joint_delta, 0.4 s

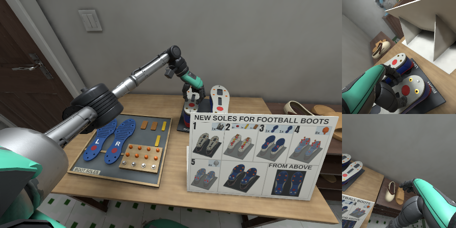R joints -2 128 36 88 117 -77 21, 481 -335 551, 0 0 -100, 100 0 0, 96, tips 15 -12 123, 21 106 124, 4 106 125, -13 107 122, -28 104 102. L joints 74 21 -53 50 88 -82 -65, 618 116 156, -1 2 -100, -10 99 2, 37, tips 15 -21 124, 24 -73 125, 6 -72 125, -10 -40 66, -21 -39 60. Torso joints 259. Base. Head 20 39. Camera 127 29 555, 66 27 -70, 34 -94 -4

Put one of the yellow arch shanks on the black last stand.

L504501502505500494506501t500500500i500500500m500499500l500500500
